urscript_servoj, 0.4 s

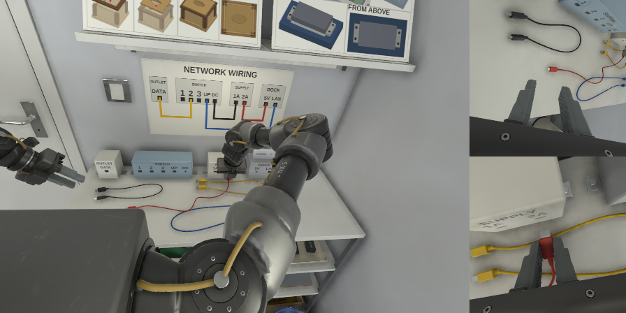R joints 101 40 -123 88 -48 -9 -43, 658 -354 51, 41 0 -91, 1 -100 0, 16. L joints 114 43 -124 124 -29 -5 -8, 505 142 156, 28 -55 -79, 0 -82 58, 31. Torso joints 686. Base. Camera -46 -238 654, 81 -15 -57, -11 -99 11
servoj([1.7573, 0.6996, -2.1531, 1.5349, -0.8310, -0.1562, -0.7467]) # right
rq_move(218) # right
servoj([1.9810, 0.7497, -2.1662, 2.1676, -0.5068, -0.0840, -0.1337]) # left
rq_move(183) # left
set_torso([0.686])
set_base([0.000, 0.000, 0.0000])

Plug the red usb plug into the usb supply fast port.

servoj([1.7480, 0.6770, -2.1489, 1.4906, -0.8277, -0.1363, -0.7584]) # right
rq_move(255) # right
servoj([1.9801, 0.7490, -2.1660, 2.1658, -0.5066, -0.0832, -0.1341]) # left
